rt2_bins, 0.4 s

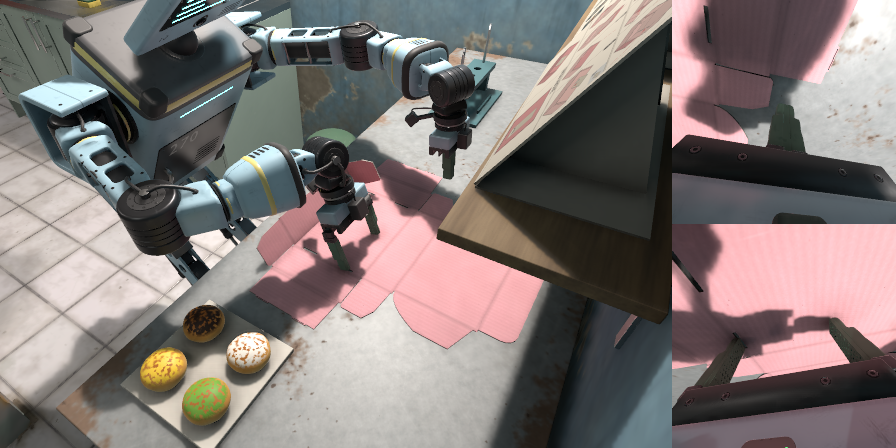R 627 -77 17, 36 -1 -93, 3 100 1, 110. L 706 200 56, 12 -1 -99, 4 100 0, 0. Camera 940 -627 657, -41 61 -67, 85 53 -3

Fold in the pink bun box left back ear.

0 128 128 128 128 128 128 0 130 127 125 128 128 128 255
